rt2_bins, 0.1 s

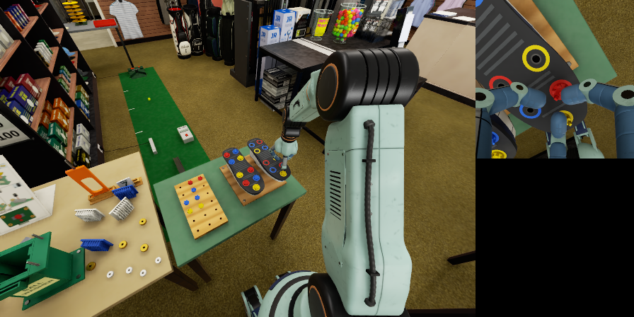R 464 -176 150, -1 0 -100, -85 -53 0, 22, tips 0 -19 131, 18 6 133, -14 13 133. Base. Camera 45 184 773, 62 -22 -76, -34 -94 0

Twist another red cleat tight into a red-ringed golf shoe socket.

0 129 142 135 128 128 156 196 128 128 128 128 129 128 127 127 128 128 128 128
